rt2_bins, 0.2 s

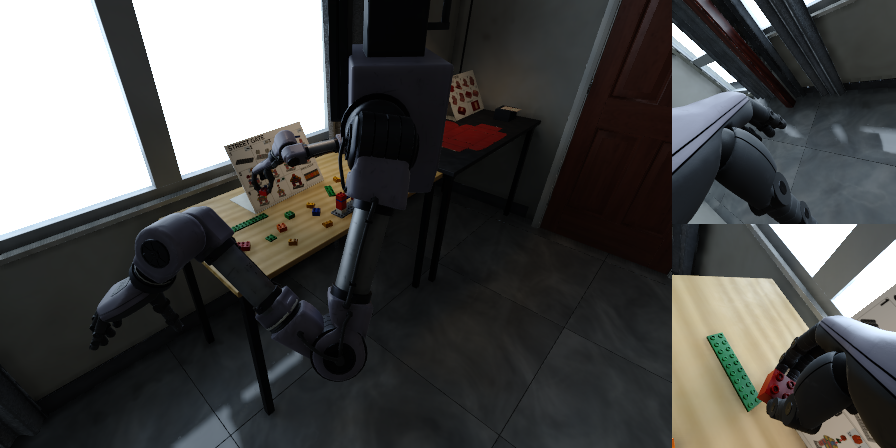R 399 -468 136, 0 0 -100, 96 -29 0, 25, tips 14 28 124, 22 68 125, 5 67 125, -12 43 56, -28 40 51. L 461 340 288, 0 0 -100, -100 0 0, 96, tips 15 12 123, 26 -105 124, 5 -106 125, -16 -106 122, -40 -102 103. Base. Camera 112 773 789, 1 -83 -55, -100 0 -1

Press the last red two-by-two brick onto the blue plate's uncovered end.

0 128 128 128 128 128 128 227 128 128 128 128 128 128 128 128 128 128 128 128 128 128 128 128 128 128 128 128 128 0 128 128 128 128 128 128 128 128 128 128 128 128 128 128 128 107 128 109
